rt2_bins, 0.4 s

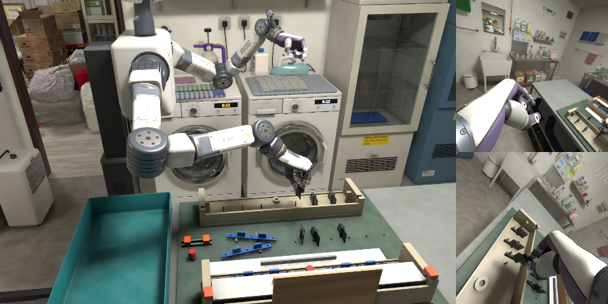R 512 -454 106, 11 -17 -98, 99 -6 13, 0, tips 15 39 124, 16 52 126, 7 44 65, -10 42 57, -21 41 52. L 622 43 374, 0 -78 -62, -98 12 -15, 8, tips 15 -30 125, 15 -63 126, 6 -43 74, -10 -41 66, -21 -39 60. Camera 215 -1324 717, 8 88 -47, 100 -10 -1

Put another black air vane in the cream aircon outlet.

0 127 130 117 128 128 128 255 128 128 128 128 128 128 128 128 128 128 128 128 128 128 128 128 128 128 128 128 128 234 128 128 128 128 128 128 128 128 128 128 128 128 128 128 128
